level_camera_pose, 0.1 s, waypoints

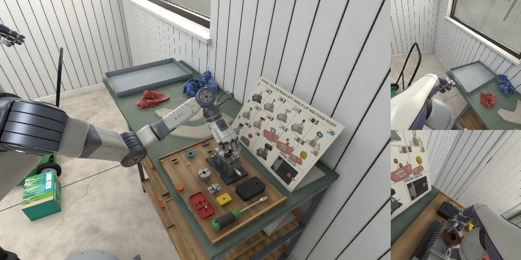R 128 622 638, 13 99 -3, 53 -10 -84, 39, tips 15 20 124, 24 73 126, 6 73 126, -10 40 62, -22 40 56. L -706 302 927, 76 64 8, 19 -11 -98, 96, tips 15 12 123, 21 -106 124, 4 -106 125, -13 -107 122, -28 -104 102. Camera 739, 0 63 78, 100 0 0
R532656410513599497553490416039t500500500i500500500m500500500r500500500l500500500 L324576482576564508519489402096t500500500i500500500m500500500r500500500l500500500

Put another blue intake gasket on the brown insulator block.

R532646410515599496552489415039t500501500r500500502l500501500
